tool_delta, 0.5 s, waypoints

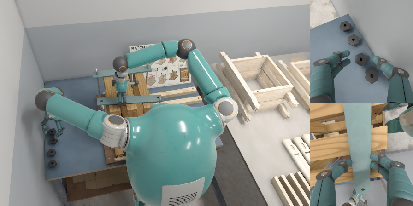R -100 1036 897, -1 100 -1, 13 -1 -99, 40, tips 0 -30 145, 12 27 146, -12 27 145. L -489 1276 831, -16 83 -54, -96 0 29, 53, tips 0 36 145, 12 -35 146, -12 -34 147. Base. Camera 1360, 5 76 65, 100 -7 0

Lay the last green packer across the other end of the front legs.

R500500466501501500485t500524492i500481494m500483496 L500500500500500500501t500500500i500499500m500500500 B500500500
